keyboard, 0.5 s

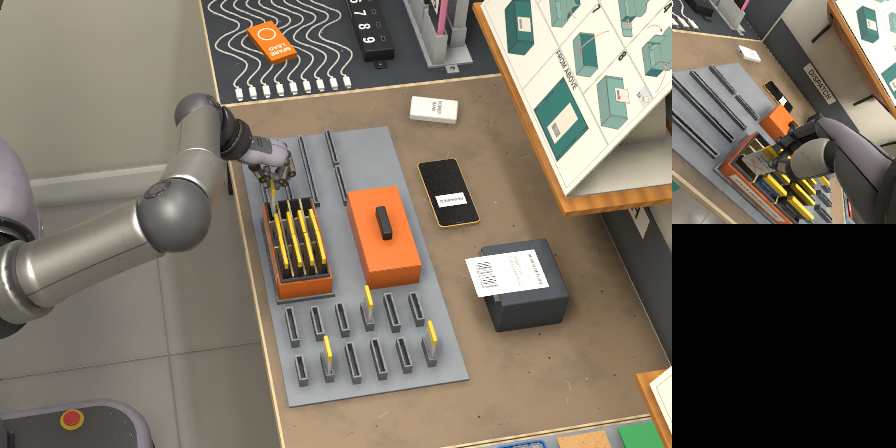R -66 1300 1212, 6 100 1, 98 -6 19, 2, tips 12 33 104, 20 47 105, 5 47 105, -9 34 48. Base. Camera 1433, 2 76 65, 100 -3 0

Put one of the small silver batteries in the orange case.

> f10 l1 x2
